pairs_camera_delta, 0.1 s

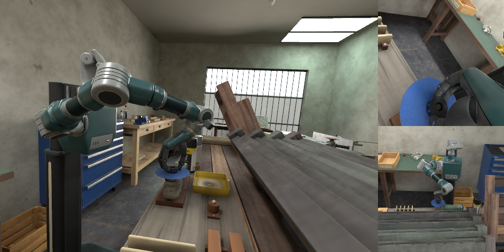R -58 150 617, -7 99 10, -93 -3 -37, 30, tips 15 24 124, 24 68 125, 6 70 125, -10 43 56, -22 42 51. Base. Camera 354, 7 -99 -11

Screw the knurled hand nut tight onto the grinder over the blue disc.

position x=+0 y=+0 z=+0 rotation rx=+0.2 ry=+2.5 rz=-0.1 grip=-15 thumb thumb_x=+3 thumb_y=+29 thumb_z=-10 index index_x=-2 index_y=-13 index_z=-4 middle middle_x=-1 middle_y=-13 middle_z=-5 ring ring_x=+0 ring_y=-1 ring_z=+0 little little_x=+0 little_y=+0 little_z=+0 | base forward=+0 left=+0 turn_left=+0.0
